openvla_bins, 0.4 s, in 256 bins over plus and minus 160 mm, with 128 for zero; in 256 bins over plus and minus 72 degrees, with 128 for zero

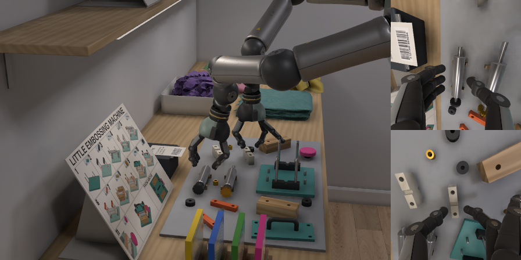R 182 45 1844, 1 94 35, 99 -6 14, 30, tips 0 -25 145, 23 101 130, 0 23 146, -23 103 129. L 32 96 1701, -24 89 39, 95 29 -9, 42, tips 0 30 145, 23 -29 147, 0 -29 147, -23 -29 147. Base. Camera 765, -1 -94 -35

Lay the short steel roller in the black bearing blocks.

128 128 128 128 128 128 61 128 128 128 128 128 128 128 128 128 128 128 128 128 131 130 128 128 128 85 128 128 128 128 128 128 128 128 128 128 128 128 128 128 128
